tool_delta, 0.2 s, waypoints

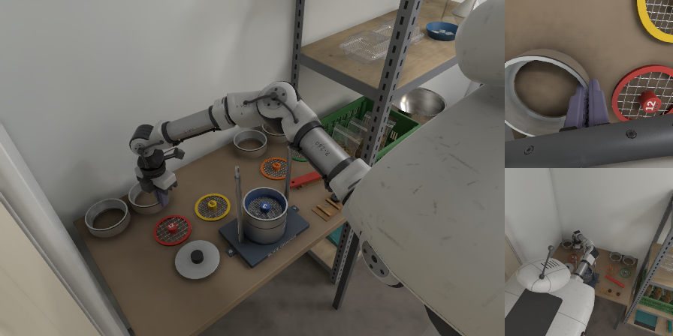R -275 776 697, 1 100 -1, 84 -1 -55, 3. Base. Camera 809, -1 68 73, 100 2 0

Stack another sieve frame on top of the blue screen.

R500500494500500500497 B500500500
